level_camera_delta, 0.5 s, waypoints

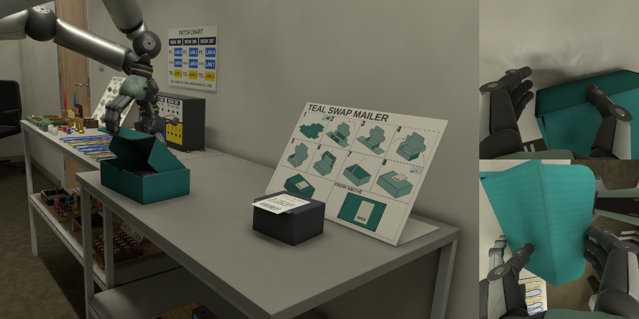R -293 186 1127, -17 97 -16, -69 -24 -69, 83, tips 0 -51 145, 23 51 147, 0 49 147, -23 49 147. L -244 309 1275, 20 97 -13, 51 -22 -83, 87, tips 0 53 145, 23 -51 147, 0 -51 147, -23 -51 147. Base. Camera 367, 1 22 97, 100 -4 0

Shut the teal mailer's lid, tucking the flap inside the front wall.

R502498502500500500480t500512500i500491500m500491500r500491500 L500500500t500500500i500500500m500500500r500500500 B500500500
